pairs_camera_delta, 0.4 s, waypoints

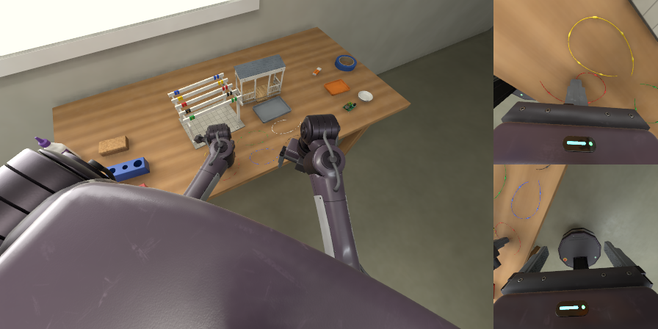R 165 21 640, 0 48 88, 90 39 -21, 110. L -88 4 823, 0 47 88, 43 -80 43, 0. Camera 1537, 0 -48 -88

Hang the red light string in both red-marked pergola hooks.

R: position x=+0 y=+0 z=+0 rotation rx=+0.1 ry=+0.0 rz=+0.0 | L: position x=+1 y=-7 z=+5 rotation rx=-0.2 ry=-22.5 rz=-41.5 grip=+1
